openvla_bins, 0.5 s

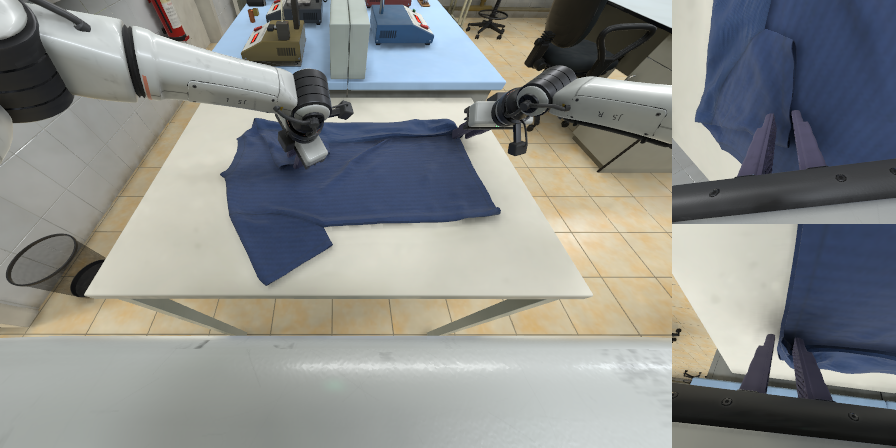R 368 -263 651, 0 -12 99, -100 0 0, 26. L -108 -172 592, -26 8 96, 50 87 7, 23. Base. Head 0 57. Camera 1228, 0 -55 -84

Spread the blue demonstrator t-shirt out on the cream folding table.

130 132 111 128 128 128 58 134 135 112 128 128 128 52 128 128 128 128 128
